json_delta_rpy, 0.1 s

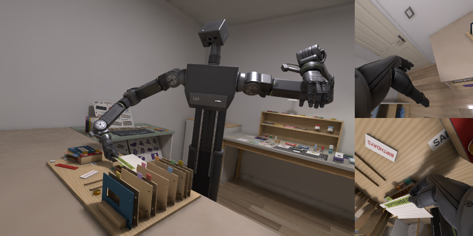R 329 -389 67, 26 95 -16, -10 -13 -99, 0, tips 13 36 103, 20 44 105, 5 45 104, -8 36 47, -18 36 42. L 396 360 419, 0 0 -100, -100 0 0, 81, tips 13 10 103, 18 -89 104, 3 -90 105, -11 -90 102, -24 -88 86. Base. Camera 1102 124 400, -96 -27 -12, -28 95 10

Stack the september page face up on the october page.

{"right": {"position": {"x": -0.1, "y": 0.1, "z": -3.1}, "rotation": {"roll": -2.8, "pitch": 1.2, "yaw": 0.0}}}
